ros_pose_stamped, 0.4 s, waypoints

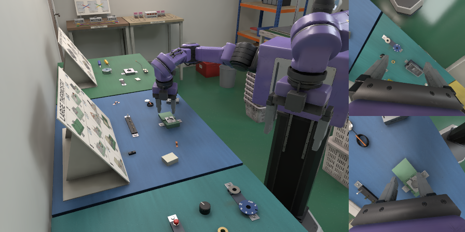R 338 -448 902, -14 -9 -99, -50 87 -1, 51. L 540 101 1099, 0 0 -100, 0 100 0, 94. Camera 1083 216 1426, -67 -56 -49, -63 77 -2
right_pose: {position: {x: 0.3377, y: -0.4479, z: 0.9016}, orientation: {x: 0.255, y: -0.963, z: 0.024, w: 0.081}}
right_gripper: {position: 0.0506}
left_pose: {position: {x: 0.5396, y: 0.1011, z: 1.0985}, orientation: {x: 0.000, y: 1.000, z: 0.000, w: 0.000}}
left_gripper: {position: 0.0940}

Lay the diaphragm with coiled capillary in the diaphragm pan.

right_pose: {position: {x: 0.3186, y: -0.4983, z: 0.8986}, orientation: {x: -0.186, y: -0.981, z: -0.009, w: 0.055}}
right_gripper: {position: 0.0504}
left_pose: {position: {x: 0.5396, y: 0.1009, z: 1.0986}, orientation: {x: 0.000, y: 1.000, z: 0.000, w: 0.000}}
